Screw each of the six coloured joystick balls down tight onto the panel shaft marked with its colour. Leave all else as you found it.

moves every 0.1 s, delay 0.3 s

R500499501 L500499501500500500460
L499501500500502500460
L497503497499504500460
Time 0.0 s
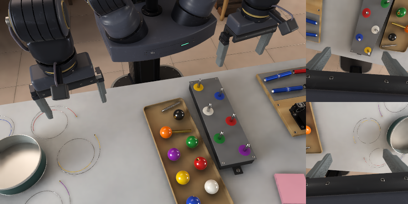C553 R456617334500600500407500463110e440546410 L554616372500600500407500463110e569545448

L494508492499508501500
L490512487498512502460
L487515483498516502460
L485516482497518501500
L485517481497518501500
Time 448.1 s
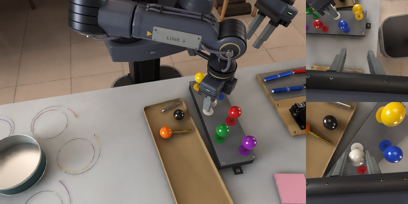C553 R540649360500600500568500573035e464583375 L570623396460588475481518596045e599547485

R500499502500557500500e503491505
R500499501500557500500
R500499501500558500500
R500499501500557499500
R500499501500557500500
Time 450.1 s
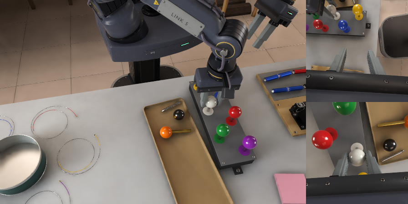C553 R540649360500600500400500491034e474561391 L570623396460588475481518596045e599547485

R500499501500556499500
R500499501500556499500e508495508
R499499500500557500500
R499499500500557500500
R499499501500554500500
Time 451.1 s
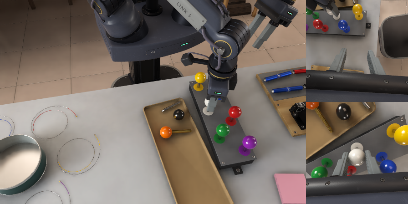C553 R540649360500600500521500598034e484554401 L570623396460588475481518596045e599547485

hold
hold
hold
hold
hold
hold
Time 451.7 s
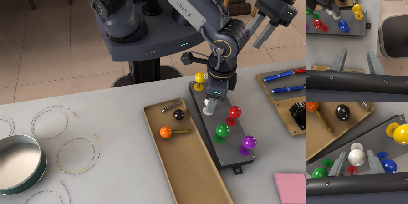C553 R540649360500600500522500598044e484554401 L570623396460588475481518596045e599547485

hold
R500493501500497500500
R499486501500493500500
R498476501500489500500
R496468501500485500500
R488465506500483500500
R479466511500482500500e472486509
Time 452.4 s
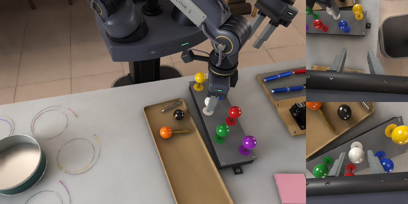C553 R540646360500600500516500599044e483553401 L570623396460588475481518596045e599547485

R469469516500483500500
R464473517501484500500
R469479515501487500500
R480487510500492500500
R491494506500496501500
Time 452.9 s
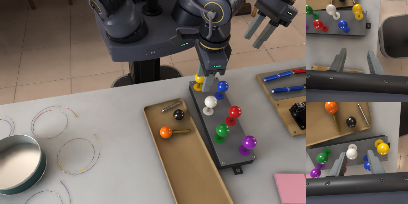C553 R530629365500600499486501599044e471547407 L570623396460588475481518596045e599547485

hold
hold
R499499500
hold
hold
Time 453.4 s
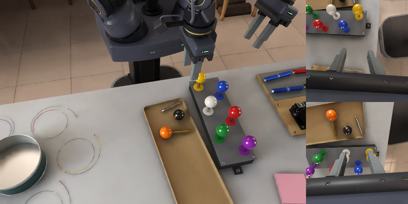C553 R523624368500600500475500597044e462543412 L570623396460588475481518596045e599547485

hold
hold
hold
hold
hold
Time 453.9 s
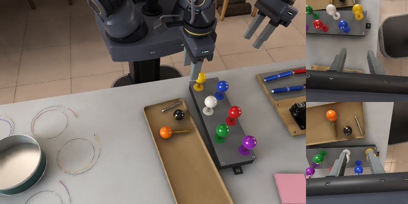C553 R523624368499600500475500597044e462543412 L570623396460588475481518596045e599547485

hold
hold
hold
hold
hold
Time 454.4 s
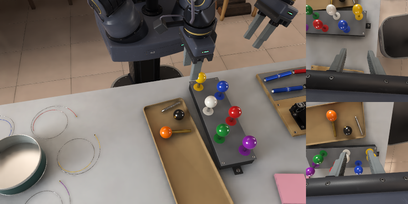C553 R523624368499600500475500597044e462543412 L570623396460588475481518596045e599547485

done
